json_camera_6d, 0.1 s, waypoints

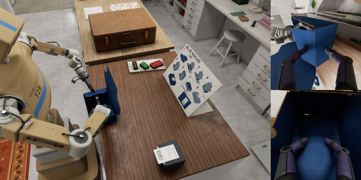R -235 124 1211, -25 1 97, 93 -26 24, 45, tips 0 -31 146, 0 31 146. L -287 9 1241, 54 84 -4, -20 17 96, 51, tips 0 34 146, 0 -34 147. Base. Camera 1865, 1 -67 -75
{"right": {"position": [-0.235, 0.124, 1.211], "rotation": [-0.257, -0.965, -0.058, 0.933, -0.263, 0.244], "gripper": 0.045, "thumb": [0.000, -0.031, 0.146], "index": [0.000, 0.031, 0.146]}, "left": {"position": [-0.287, 0.009, 1.241], "rotation": [-0.817, 0.513, -0.263, -0.201, 0.175, 0.964], "gripper": 0.051, "thumb": [0.000, 0.034, 0.146], "index": [0.000, -0.034, 0.147]}, "base": [0.000, 0.000, 0.000]}

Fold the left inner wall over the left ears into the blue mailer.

{"right": {"position": [-0.236, 0.128, 1.214], "rotation": [-0.255, -0.965, -0.056, 0.935, -0.261, 0.241], "gripper": 0.046, "thumb": [0.000, -0.033, 0.147], "index": [0.000, 0.031, 0.148]}, "left": {"position": [-0.284, 0.021, 1.242], "rotation": [-0.839, 0.505, -0.202, -0.271, -0.066, 0.960], "gripper": 0.051, "thumb": [0.000, 0.033, 0.146], "index": [0.000, -0.034, 0.147]}, "base": [0.001, 0.000, 0.000]}
